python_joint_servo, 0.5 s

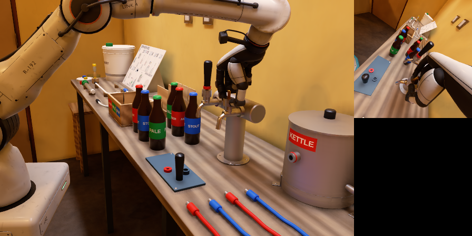R joints -5 37 59 1 110 -137, 664 182 214, 0 0 -100, -25 97 0, 13, tips 24 40 154, 25 87 155, 9 61 101, -14 57 90, -30 56 81. Torso joints 412. Base. Camera 449 -704 467, 7 95 -31, 100 -6 1
arm.servo_j([-0.086, 0.649, 1.026, 0.015, 1.928, -2.392])
arm.gripper.move(0.013)
arm.move_thumb(0.024, 0.040, 0.154)
arm.move_index(0.025, 0.087, 0.155)
arm.move_middle(0.009, 0.061, 0.101)
arm.move_ring(-0.014, 0.057, 0.090)
arm.move_little(-0.030, 0.056, 0.081)
torso.move(0.412)
base.move(0.000, 0.000, 0.000)

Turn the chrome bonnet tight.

arm.servo_j([-0.088, 0.347, 1.480, 0.304, 1.216, -1.612])
arm.gripper.move(0.000)
arm.move_thumb(0.025, 0.052, 0.150)
arm.move_index(0.027, 0.078, 0.152)
arm.move_middle(0.009, 0.061, 0.093)
arm.move_ring(-0.014, 0.058, 0.082)
arm.move_little(-0.030, 0.058, 0.075)
